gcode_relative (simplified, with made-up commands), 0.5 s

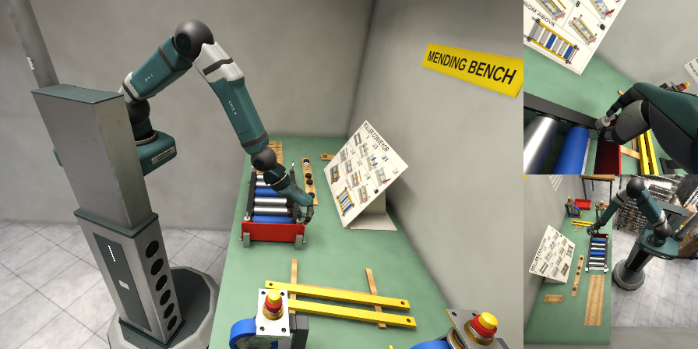R 100 -589 95, 1 -4 -100, 4 -100 4, 13, tips 15 27 124, 16 67 125, 6 43 74. Base. Camera -548 -728 654, 79 33 -52, 40 -92 2

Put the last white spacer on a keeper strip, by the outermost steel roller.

G91 G1 X38.5 Y5.8 Z38.1 A-0.1 B0.0 C3.9 S18.1
M100 (thumb) 0.9 -3.8 0.0
M100 (index) 0.7 3.6 0.0
